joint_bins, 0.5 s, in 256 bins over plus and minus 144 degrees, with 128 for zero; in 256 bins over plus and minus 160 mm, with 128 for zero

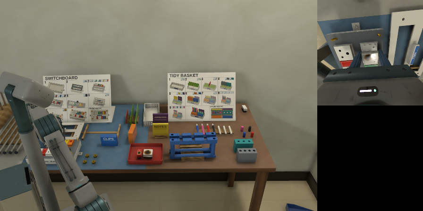R joints -105 41 -10 70 6 68 -57, -38 615 57, 1 2 -100, 47 88 3, 49. Torso joints 319. Base. Camera -20 -776 1064, 37 76 -54, 89 -46 -2

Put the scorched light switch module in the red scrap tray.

125 125 126 134 125 121 131 90 128 128 128 128
